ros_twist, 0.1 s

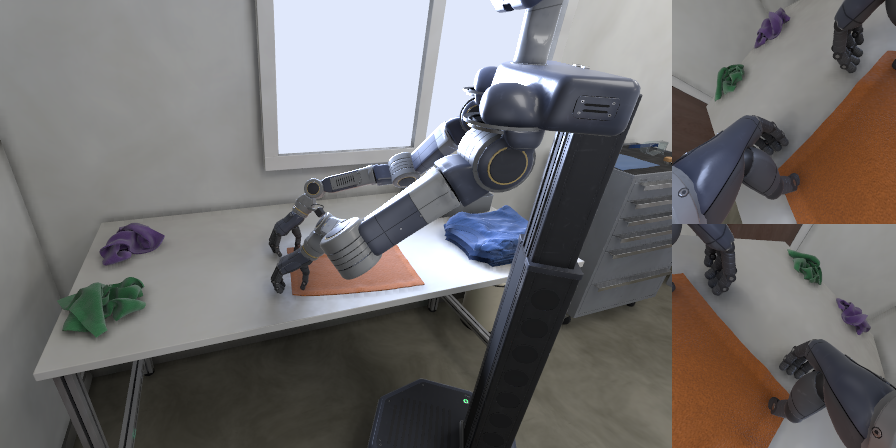R 630 -118 816, -2 -2 -100, 73 69 -2, 44, tips 15 17 124, 21 76 125, 4 77 125, -12 77 122, -28 79 109. L 534 62 818, -2 -1 -100, -98 -22 2, 45, tips 15 -17 124, 21 -77 125, 4 -77 125, -13 -77 122, -28 -79 109. Base. Camera 169 891 1491, 25 -85 -46, -95 -29 4

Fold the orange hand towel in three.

right_twist: {linear: {x: 0.000, y: 0.000, z: 0.000}, angular: {x: 0.00, y: 0.00, z: 0.00}}
right_gripper: {position: 0.045}
right_thumb: {thumb_x: 0.000, thumb_y: 0.000, thumb_z: 0.000}
right_index: {index_x: 0.000, index_y: 0.000, index_z: 0.000}
right_middle: {middle_x: 0.000, middle_y: 0.000, middle_z: 0.000}
right_ring: {ring_x: 0.000, ring_y: 0.000, ring_z: 0.000}
right_little: {little_x: 0.000, little_y: 0.000, little_z: 0.000}
left_twist: {linear: {x: 0.003, y: 0.001, z: -0.019}, angular: {x: 0.00, y: 0.00, z: 0.00}}
left_gripper: {position: 0.045}
left_thumb: {thumb_x: 0.000, thumb_y: 0.000, thumb_z: 0.000}
left_index: {index_x: 0.000, index_y: 0.000, index_z: 0.000}
left_middle: {middle_x: 0.000, middle_y: 0.000, middle_z: 0.000}
left_ring: {ring_x: 0.000, ring_y: 0.000, ring_z: 0.000}
left_little: {little_x: 0.000, little_y: 0.000, little_z: 0.000}
cmd_vel: {linear: {x: 0.000, y: 0.000}, angular: {z: 0.00}}
